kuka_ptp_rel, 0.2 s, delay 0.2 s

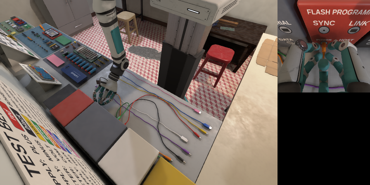R joints 14 81 104 -20 -58 142, 606 -59 44, 79 10 -61, -41 -65 -64, 25, tips 0 -29 146, 28 -9 147, 7 10 146, 12 -17 93, -11 -3 146. Torso joints 940. Base. Camera 717 393 669, -40 -44 -80, -72 70 -3

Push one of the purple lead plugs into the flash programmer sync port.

PTP_REL {A1 0.67, A2 -1.40, A3 2.39, A4 -0.42, A5 -0.90, A6 -0.48}
GRIP(25.4)
